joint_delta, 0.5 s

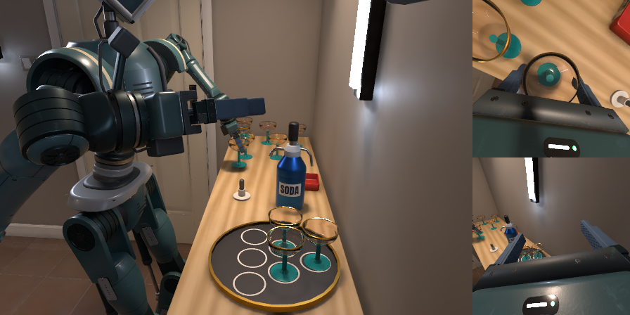R joints -7 59 45 108 -54 66 -59, 418 -395 481, 68 73 -7, 71 -64 28, 110. L joints 53 109 -99 124 -136 34 64, 264 498 103, 35 14 -93, 36 -93 -1, 90. Torso joints 483. Base. Camera 517 -821 588, -19 91 -37, 98 20 -1

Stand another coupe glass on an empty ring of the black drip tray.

L527460632625561693521494 B500500500
